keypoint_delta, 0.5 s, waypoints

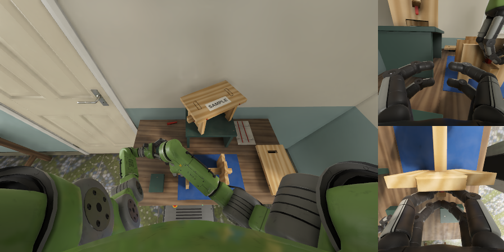R -49 707 183, 7 100 -3, 2 -3 -100, 3, tips 18 -8 146, 18 11 146, -18 5 145, -18 -5 145. L -120 726 317, 99 0 15, 15 0 -99, 24, tips 18 20 131, 18 -20 130, -18 -20 130, -18 20 130. Base. Camera 836, 0 83 55, 100 0 0

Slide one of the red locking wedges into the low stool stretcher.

R503509500497500496497501505t500524486i500464475m500468477r500532477 L500500500500500496499500505t500500500i500500500m500500500r500499499 B500500500
